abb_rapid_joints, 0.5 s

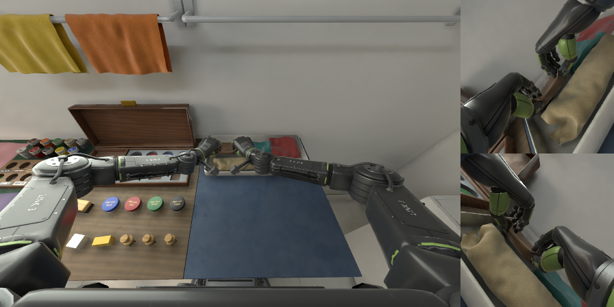R joints 62 30 -93 89 -9 -38 84, 602 -27 844, 48 17 -86, 76 40 51, 4, tips 16 40 122, 21 59 125, 4 59 125, -13 57 121, -28 59 109. L joints 69 35 -103 91 -12 -34 93, 597 64 841, 47 -17 -87, -75 44 -49, 2, tips 16 -41 123, 21 -58 125, 4 -58 125, -12 -56 121, -27 -58 109. Torso joints 426. Base. Head 0 49. Camera 102 0 1392, 66 0 -75, 0 -100 0
T_ROB_R: MoveAbsJ [62.4,29.6,-92.8,89.3,-8.9,-38.0,83.7], vmax, fine, tool0;
T_ROB_R: g_MoveTo 3.6;
T_ROB_R: Set_thumb [15.6,40.1,122.5];
T_ROB_R: Set_index [21.3,58.8,124.8];
T_ROB_R: Set_middle [3.9,58.7,124.6];
T_ROB_R: Set_ring [-12.7,56.6,121.4];
T_ROB_R: Set_little [-27.6,58.9,109.3];
T_ROB_L: MoveAbsJ [69.4,34.8,-103.0,91.5,-12.0,-33.6,93.0], vmax, fine, tool0;
T_ROB_L: g_MoveTo 2.1;
T_ROB_L: Set_thumb [16.0,-40.9,122.6];
T_ROB_L: Set_index [20.7,-58.2,124.7];
T_ROB_L: Set_middle [4.2,-57.8,124.8];
T_ROB_L: Set_ring [-12.4,-55.7,121.3];
T_ROB_L: Set_little [-27.1,-57.5,109.4];
Set_torso [425.6];
Set_base [0.0,0.0,0.0];
Set_head [0.1,48.7];

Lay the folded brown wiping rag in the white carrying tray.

T_ROB_R: MoveAbsJ [63.1,29.7,-92.9,90.0,-7.8,-38.5,83.1], vmax, fine, tool0;
T_ROB_R: g_MoveTo 27.7;
T_ROB_R: Set_thumb [14.7,24.8,124.3];
T_ROB_R: Set_index [21.2,68.0,125.4];
T_ROB_R: Set_middle [3.8,68.0,125.3];
T_ROB_R: Set_ring [-12.7,69.3,121.4];
T_ROB_R: Set_little [-27.6,70.0,109.3];
T_ROB_L: MoveAbsJ [70.3,34.7,-103.2,92.1,-10.7,-34.0,92.3], vmax, fine, tool0;
T_ROB_L: g_MoveTo 27.3;
T_ROB_L: Set_thumb [15.1,-25.4,124.4];
T_ROB_L: Set_index [20.9,-68.6,125.5];
T_ROB_L: Set_middle [4.2,-68.6,125.4];
T_ROB_L: Set_ring [-12.4,-68.4,121.3];
T_ROB_L: Set_little [-27.1,-71.3,109.5];
Set_base [-0.1,0.0,0.0];
